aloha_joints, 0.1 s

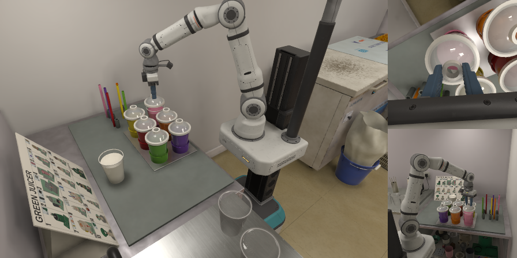R joints 42 14 106 0 60 -24, 413 -317 203, 0 0 -100, 31 95 0, 30. Torso joints 482. Base. Camera 803 656 757, -43 -68 -59, -84 54 1
[0.730, 0.251, 1.851, -0.004, 1.039, -0.414, 0.28, 0.482, 0.000, 0.000, 0.000]

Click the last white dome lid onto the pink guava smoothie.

[0.720, 0.241, 1.864, 0.000, 1.038, -0.406, 0.25, 0.482, 0.000, 0.000, 0.000]
